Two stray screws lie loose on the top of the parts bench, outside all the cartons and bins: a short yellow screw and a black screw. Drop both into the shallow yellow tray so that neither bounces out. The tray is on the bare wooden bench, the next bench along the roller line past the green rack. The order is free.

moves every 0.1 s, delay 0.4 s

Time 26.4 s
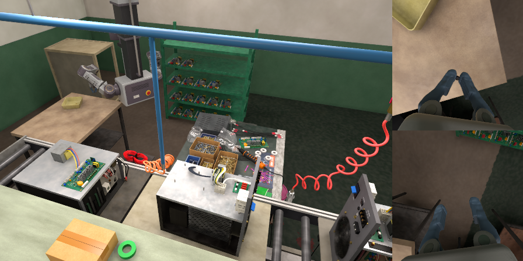C536 R405791908497599514599500516043e406716841 L263793798484598508583509556005e281716742

L424510493504509511500
L425512494504510511500
L431522497504510512500
L440535500504510512500
L455549504504509511500
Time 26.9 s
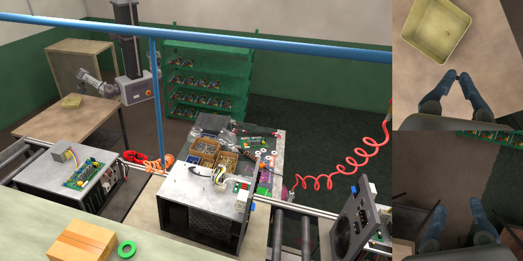C536 R404791908497599514599500516043e406716842 L234796796473595515587517546005e277722741

L469556506503507509500
L482553506503505507500
L490545505502504505500
L495535503
L498527502
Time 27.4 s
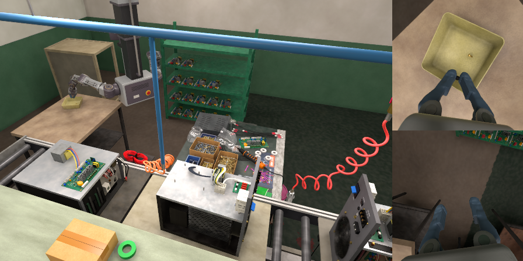C536 R404791908498599514599500516043e406716841 L210808795463590523589527536005e274736745

L500517502
L501509501
hold
hold
L500501500
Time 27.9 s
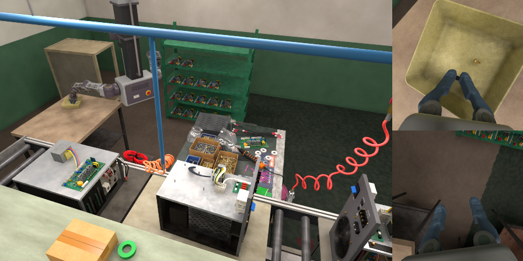C536 R405791908498599514599500516043e406716841 L206824796460588527589531533005e276752750

hold
hold
hold
L500500500500500500514
hold
hold
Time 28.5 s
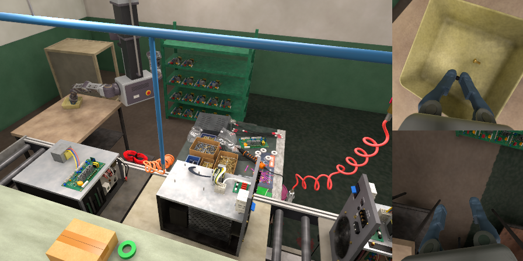C536 R405791908498599514599500516043e406716842 L206825797460587527589531533005e276755750

hold
hold
hold
L500499500
L501495500
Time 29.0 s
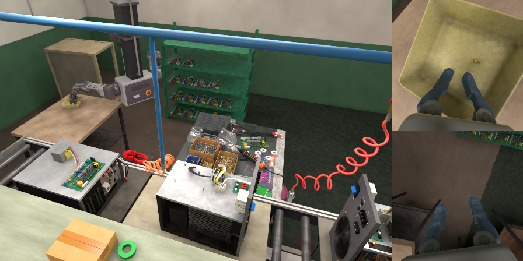C536 R405791908498599514599500516043e406716842 L206825797460587527589531533020e276755750

L501488499499500499500
L503475498498500497500
L504462496497500495500
L509451493495500493500
L514444489494500490523
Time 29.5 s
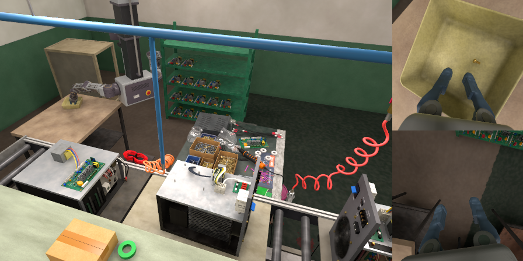C536 R405791908498599514599500516043e406716842 L206824797459587527589531533020e276754750

L523443484492500487500
L530446479490500485500e505456493
L535455476489500484500
L536464476489500484500
L531474480491499486500
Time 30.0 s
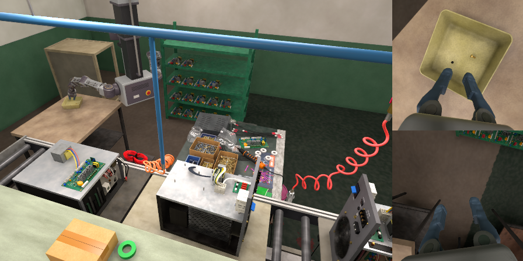C536 R404791908497599514599500516043e406716842 L209808794467592522591526531020e275741748

L523483485493499490500
L514490491
hold
L503498498499500498500
hold
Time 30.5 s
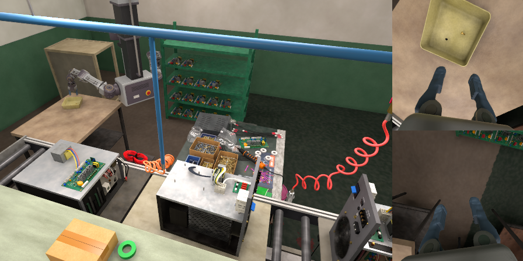C536 R405791908497599514599500516043e406716841 L221793786485598510595512529043e277726745

hold
hold
hold
hold
hold
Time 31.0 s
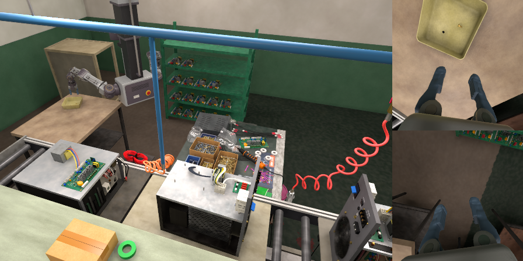C536 R405791908498599514599500516043e406716841 L224791785488599508595509529043e278724745

hold
hold
hold
hold
hold
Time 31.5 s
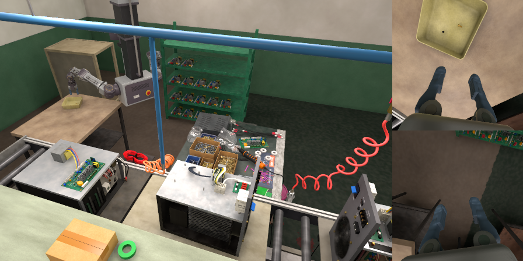C536 R405791908498599514599500516043e406716841 L224791784489599508595509529043e278724745

hold
hold
hold
hold
hold
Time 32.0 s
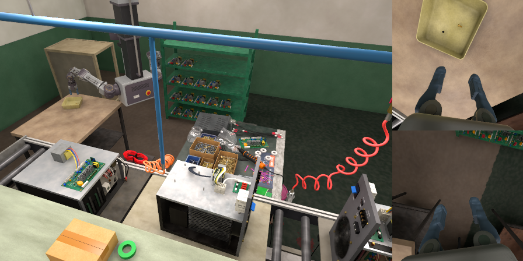C536 R405791908498599514599500516043e406716841 L224791784489599508595509529043e278724745

done
